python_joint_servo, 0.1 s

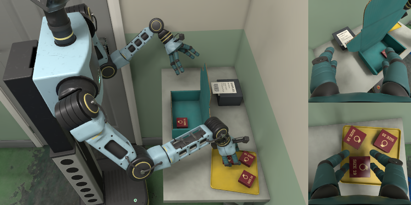R joints 26 18 -23 77 11 -73 124, 599 -259 57, 42 -12 -90, -27 -96 0, 45, tips 19 -30 131, 19 31 131, -19 33 131, -19 -32 131. L joints 6 -1 11 119 38 -92 45, 507 168 217, 52 -56 -64, -72 -69 1, 112, tips 19 66 131, 19 -66 131, -19 -66 131, -19 66 131. Torso joints 845. Base. Camera 235 -720 1051, 7 63 -77, 98 -17 -5
right.servo_j([0.451, 0.322, -0.410, 1.340, 0.200, -1.272, 2.171])
right.gripper.move(0.045)
right.move_thumb(0.019, -0.030, 0.131)
right.move_index(0.019, 0.031, 0.131)
right.move_middle(-0.019, 0.033, 0.131)
right.move_ring(-0.019, -0.032, 0.131)
left.servo_j([0.103, -0.020, 0.188, 2.068, 0.668, -1.601, 0.788])
left.gripper.move(0.112)
left.move_thumb(0.019, 0.066, 0.131)
left.move_index(0.019, -0.066, 0.131)
left.move_middle(-0.019, -0.066, 0.131)
left.move_ring(-0.019, 0.066, 0.131)
torso.move(0.845)
base.move(0.000, 0.000, 0.000)

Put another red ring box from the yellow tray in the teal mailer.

right.servo_j([0.317, 0.400, -0.374, 1.672, 0.222, -1.449, 2.203])
right.move_thumb(0.019, -0.031, 0.131)
right.move_middle(-0.019, 0.027, 0.131)
right.move_ring(-0.019, -0.026, 0.130)
left.servo_j([0.101, -0.020, 0.187, 2.071, 0.667, -1.602, 0.789])
